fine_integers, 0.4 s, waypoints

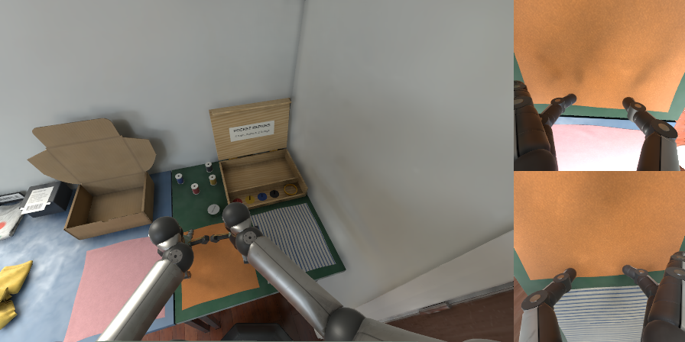R 427 46 27, 1 -5 -100, 97 24 0, 70, tips 0 -45 145, 23 101 131, 0 43 146, -23 100 132. L 379 239 30, 0 0 -100, -97 -25 0, 70, tips 0 45 145, 23 -102 130, 0 -43 147, -23 -102 130. Base. Head 0 49. Camera 131 2 790, 65 0 -76, 0 -100 0
42750,4571,2721,19077,24426,-505,6967,0,-4469,14520,2303,10101,13067,0,4268,14627,-2303,9961,13183,37907,23879,3032,-24846,19220,-88,6976,0,4491,14509,2303,-10206,12973,0,-4255,14673,-2303,-10209,12970,0,0,0,11,8561

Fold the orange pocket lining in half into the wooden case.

43002,4498,1688,19186,24346,-529,6998,0,-4432,14520,2303,10346,12905,0,4304,14629,-2303,10299,12855,37984,23918,2184,-24702,19286,-90,6984,0,4482,14524,2303,-10356,12910,0,-4207,14667,-2303,-10359,12907,-7,-20,0,-15,8557
